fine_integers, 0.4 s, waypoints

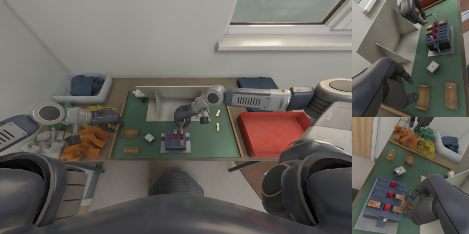R 377 -28 940, -17 3 -99, 22 98 -1, 3, tips 15 33 124, 16 58 126, 7 45 65, -10 41 58, -22 41 53. L 339 266 987, 0 0 -100, -57 82 0, 9, tips 15 -29 125, 15 -64 126, 6 -43 74, -10 -41 66, -21 -39 60. Base. Head 0 58. Camera 102 0 1472, 53 0 -85, 0 -100 0
37683,-2799,93988,-3238,-29528,-151,303,1521,3327,12429,1583,5798,12569,665,4464,6486,-974,4141,5759,-2176,4118,5253,33948,26637,98680,9439,-29951,56,928,1495,-2944,12476,1509,-6422,12574,585,-4322,7383,-954,-4066,6638,-2089,-3942,5955,0,0,0,-17,10138

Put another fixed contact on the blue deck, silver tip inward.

36346,3273,91815,-641,-29638,49,0,1527,4077,12231,1679,5026,12352,662,4458,6466,-978,4153,5731,-2119,4039,5321,33941,26703,98687,9436,-29952,41,913,1491,-2962,12473,1491,-6396,12569,569,-4332,7404,-955,-4066,6645,-2069,-3945,5965,-1,2,0,-17,10136
